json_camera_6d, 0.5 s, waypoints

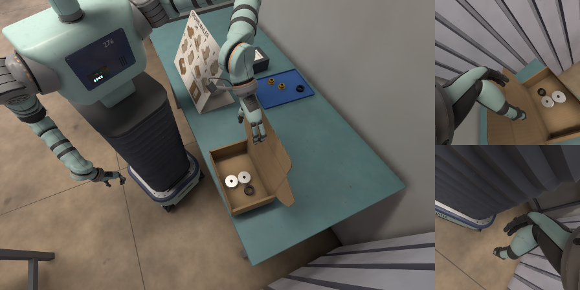R -507 191 1034, -14 69 71, 88 -24 41, 39, tips 13 13 105, 18 65 106, 4 65 106. L 91 -43 609, 3 50 87, -51 -74 45, 70, tips 13 2 105, 18 -81 106, 3 -80 106. Base. Camera 1589, -3 -50 -87
{"right": {"position": [-0.507, 0.191, 1.034], "rotation": [-0.450, -0.687, 0.571, 0.881, -0.239, 0.407], "gripper": 0.039, "thumb": [0.013, 0.013, 0.105], "index": [0.018, 0.065, 0.106], "middle": [0.004, 0.065, 0.106]}, "left": {"position": [0.091, -0.043, 0.609], "rotation": [-0.860, 0.456, -0.229, -0.509, -0.737, 0.445], "gripper": 0.070, "thumb": [0.013, 0.002, 0.105], "index": [0.018, -0.081, 0.106], "middle": [0.003, -0.080, 0.106]}, "base": [0.000, 0.000, 0.000]}

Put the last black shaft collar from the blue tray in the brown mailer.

{"right": {"position": [-0.507, 0.191, 1.034], "rotation": [-0.450, -0.687, 0.571, 0.881, -0.239, 0.407], "gripper": 0.040, "thumb": [0.012, 0.013, 0.105], "index": [0.018, 0.065, 0.106], "middle": [0.004, 0.065, 0.106]}, "left": {"position": [0.083, -0.085, 0.582], "rotation": [-0.912, 0.369, -0.180, -0.409, -0.786, 0.464], "gripper": 0.071, "thumb": [0.013, 0.002, 0.105], "index": [0.018, -0.081, 0.106], "middle": [0.003, -0.081, 0.106]}, "base": [0.000, 0.000, 0.000]}
